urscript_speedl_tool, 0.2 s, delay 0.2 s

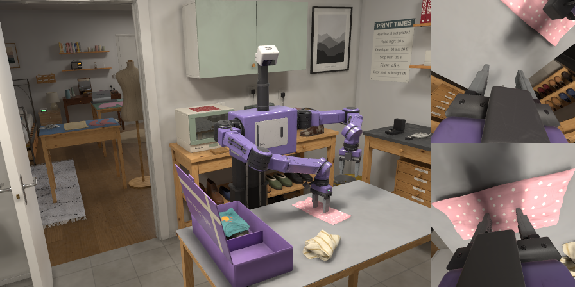R 477 766 1486, 0 100 0, 53 0 -85, 55. L 639 624 1569, 0 100 0, -82 0 57, 60. Base. Camera 786, -1 27 96, 100 5 0

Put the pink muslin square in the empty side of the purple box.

speedl(in_tool([-0.003, -0.002, 0.008, 0.00, 0.00, 0.00]), a=5) # right
rq_move(105) # right
speedl(in_tool([0.000, 0.000, 0.000, 0.00, 0.00, 0.00]), a=5) # left
rq_move(93) # left
set_base([0.000, 0.000, 0.00])
